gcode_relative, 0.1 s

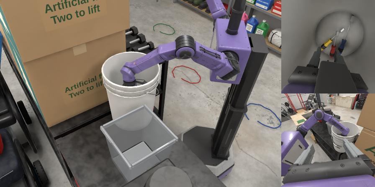R 440 -80 1459, -14 90 -41, 98 19 8, 94. L 568 349 1013, -7 19 -98, -15 -97 -17, 46. Camera 331 1334 2045, 13 -71 -69, -98 -18 0

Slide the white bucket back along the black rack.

T2 G91 G1 X6.0 Y-0.5 Z19.8 A-0.2 B-3.3 C-1.9 S45.5
